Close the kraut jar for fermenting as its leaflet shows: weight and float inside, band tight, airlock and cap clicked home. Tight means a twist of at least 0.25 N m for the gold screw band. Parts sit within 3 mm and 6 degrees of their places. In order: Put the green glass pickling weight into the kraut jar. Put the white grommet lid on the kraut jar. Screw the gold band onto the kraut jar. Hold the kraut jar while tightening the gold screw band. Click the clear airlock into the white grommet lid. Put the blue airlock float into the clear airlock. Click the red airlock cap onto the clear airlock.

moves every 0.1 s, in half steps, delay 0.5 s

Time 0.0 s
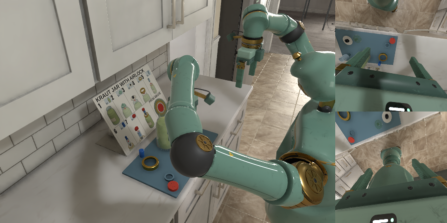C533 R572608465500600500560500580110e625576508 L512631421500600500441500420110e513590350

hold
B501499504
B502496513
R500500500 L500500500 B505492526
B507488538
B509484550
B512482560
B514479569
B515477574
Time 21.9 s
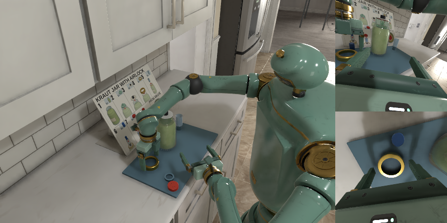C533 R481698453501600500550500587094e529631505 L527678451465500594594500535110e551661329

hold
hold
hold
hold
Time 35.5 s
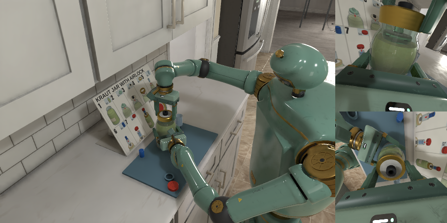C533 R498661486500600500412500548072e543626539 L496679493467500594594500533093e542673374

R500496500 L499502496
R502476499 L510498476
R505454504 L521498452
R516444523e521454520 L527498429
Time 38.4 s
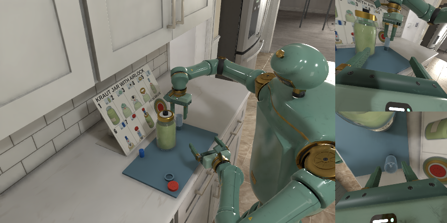C533 R514683516500600500413500550056e570634561 L538679465466500594594500534110e543664343

hold
R500498500500500500467
hold
hold
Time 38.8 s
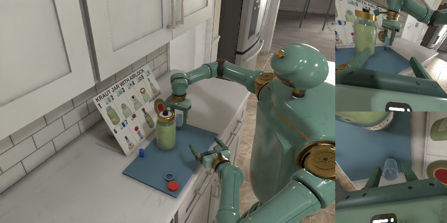C533 R514689516500600500413500550056e570637561 L538679465466500594594500534110e543664343

hold
hold
hold
R502480499
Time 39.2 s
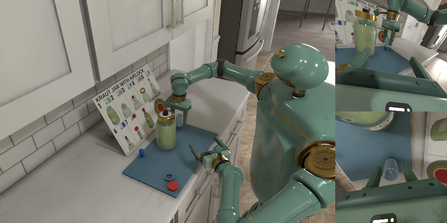C533 R514689516500600500413500550039e570637561 L538679465466500594594500534110e543664343

R502460499
R502444499
R502436499
R498422494
R495408489
R492402481
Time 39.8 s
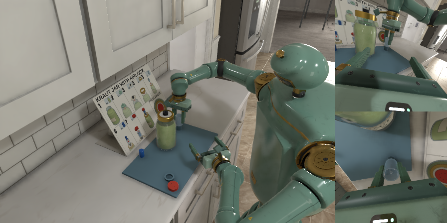C533 R514688516500600500413500550035e570636561 L538679465466500594594500534110e543664343

R489402476
R485406467
R479412459
R472420449
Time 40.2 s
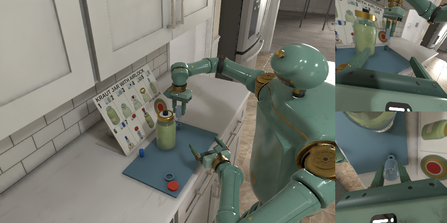C533 R514674515500600500413500550035e569631561 L538679465466500594594500534110e543664343

R467432438e456442445
R462450426e455446441
R460470423
R464486433
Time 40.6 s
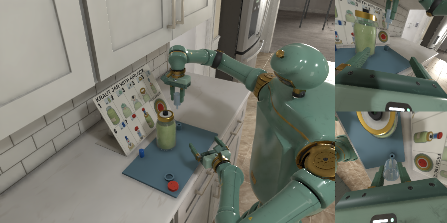C533 R511653510500600500413500550035e562621556 L538679465466500594594500534110e543664343

R472496451 L502500499
R485500474
hold
hold
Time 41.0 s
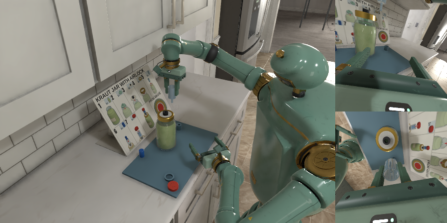C533 R504639497501600500413500550035e552609545 L538679465466500594594500534110e544664343

hold
R501514497
R499528496
R499530498
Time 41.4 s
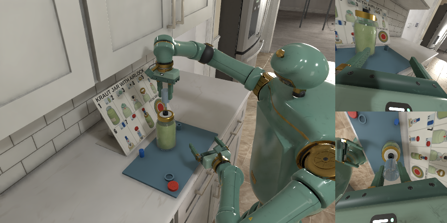C533 R498637486500600500413500550035e545607535 L538679465466500594594500534110e544664343

R500522500
R502516499
R502514499
R502514499
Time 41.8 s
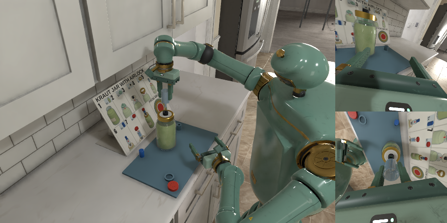C533 R498638486500600500413500550035e545608536 L538679465466500594594500534110e544664343

R500512500
R500510500
R500508500
hold
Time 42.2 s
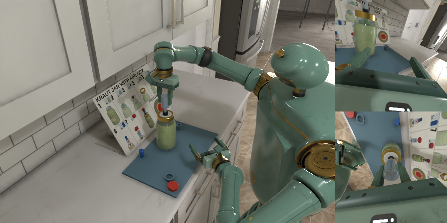C533 R498644486500600500413500550035e544611536 L538679465466500594594500534110e544664343

R500504500
hold
hold
R500508500
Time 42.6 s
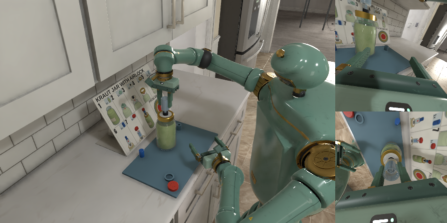C533 R498647486500600500413500550035e544613537 L538679465466500594594500534110e544664343

R500512500
R500518500
R500522500
R500524500
R500522500
R500512500
R500504500
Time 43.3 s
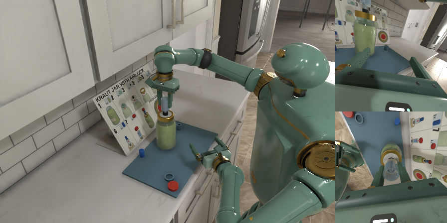C533 R498647486500600500413500550035e544614537 L538679465466500594594500534110e544664343

R500498500
R502494499
hold
hold
R502494499500500500515
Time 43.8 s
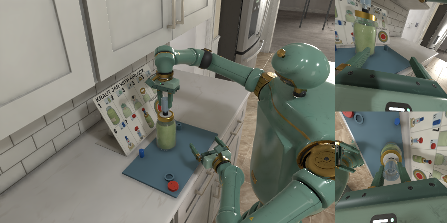C533 R498647486500600500413500550035e544614537 L538679465466500594594500534110e544664343

hold
hold
hold
R500488500
R500462500
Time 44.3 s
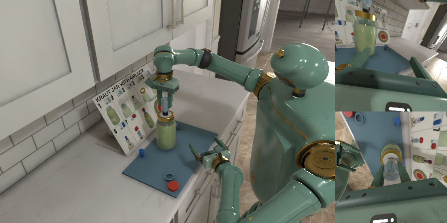C533 R498647486500600500413500550035e544614537 L538679465466500594594500534110e544664343

R502440489500496500500
R500428468500492500500
R494440441501488502500
R487466412501484502500
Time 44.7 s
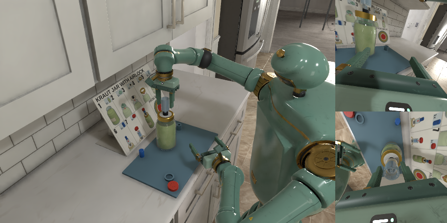C533 R498646486500600500413500550050e544613537 L538679465466500594594500534110e544664343

R479500398500480500500
R468528399500480500500
R458556417500480500492
R454578442498480501500
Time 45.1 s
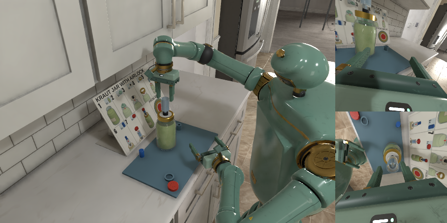C533 R497635483500600500412500548050e543605533 L538679465466500594594500534110e544664343

R451592470498480501500
R451602495499480503500
R452604515499482503500
R456602527498480501500
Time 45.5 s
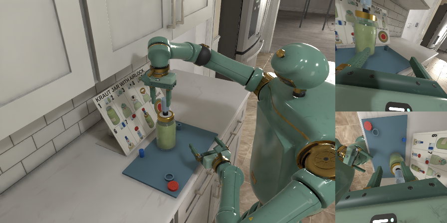C533 R493633463500600500407500535050e536602515 L538679465466500594594500534110e544664343

R458602538498480501500
R464600544499482503500
R472590541501484502500
R481574532501486502500
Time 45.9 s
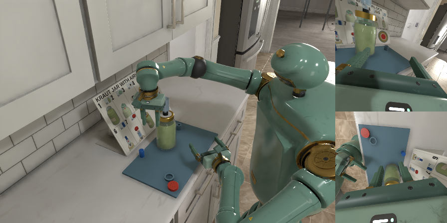C533 R483652455501600501402501521042e531612506 L538679465466500594594500534110e544664343

R487548521499490503500
R495522511
hold
hold
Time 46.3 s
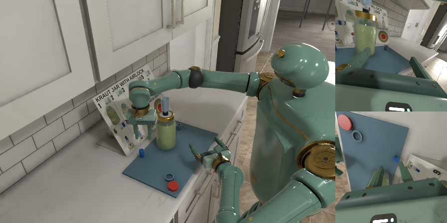C533 R474673462501600500400501507042e530624507 L538679465466500594594500534110e544664343

R502512503501500497500
R502510503
hold
hold
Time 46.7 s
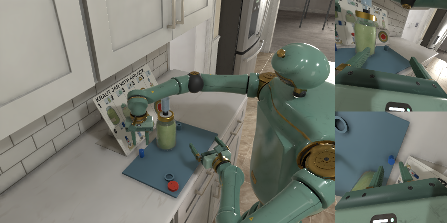C533 R471683466499600500400499500042e530630509 L538678465466500594594500534110e544664343

R501528504
R499546506
R498502504500500500500
R497502502
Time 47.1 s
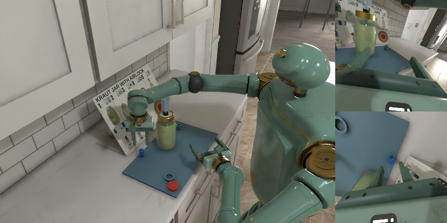C533 R471683466499600500400499500042e530630509 L538679465466500594594500534110e544664343

hold
hold
hold
R499498503500500500500
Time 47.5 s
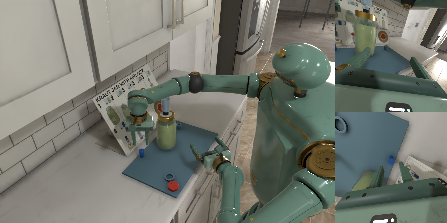C533 R471683466499600500400499500042e530630509 L538679465466500594594500534110e544664343

R499492503
R501486502
R502482499
hold
hold
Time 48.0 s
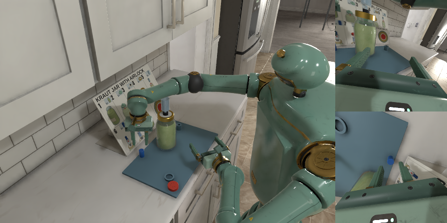C533 R470683466498600500400498500042e530630508 L538679465466500594594500534110e544664343

R500500500
hold
hold
Re501486502
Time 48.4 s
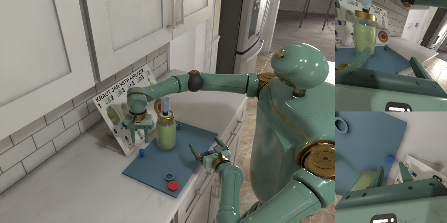C533 R470680466498600500400498500042e530628509 L538679465466500594594500534110e544664343

Re500472500
Re502460499
Re502458496
Re504454492
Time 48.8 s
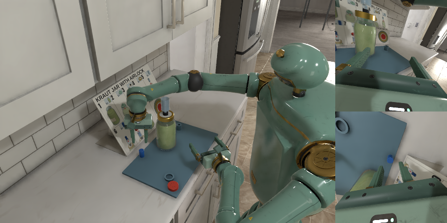C533 R470680466498600500400498500042e530628508 L538679465466500594594500534110e544664343

Re504456488
R500496500e507456486
Re507458481
Re507458478
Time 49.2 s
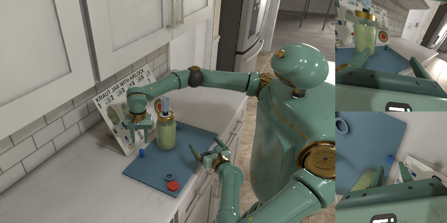C533 R470680466499600500400499500042e530623508 L538679465466500594594500534110e544664343

Re505466479
R500498500
hold
hold
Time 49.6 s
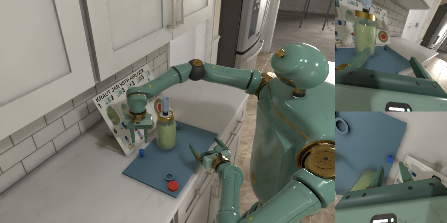C533 R470680466499600500400499500042e531613506 L538679465466500594594500534110e544664343

R503504501506500501468
R503508501513500501500
R502510499522500500500e495512467
R501514502526500499500e492518460
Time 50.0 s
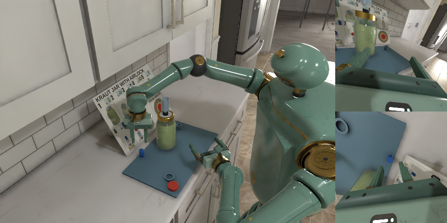C533 R470680466499600500400499500042e532607502 L538679465466500594594500534110e544664343

R501518502528500498500e494522456
R504516502528500498500e495526460
R503512501523502499500
R503508501517502500500
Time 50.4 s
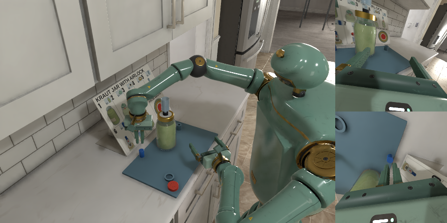C533 R470681467499600506400499500010e532607500 L538679465466500594594500534110e544664343

hold
hold
hold
R500500500
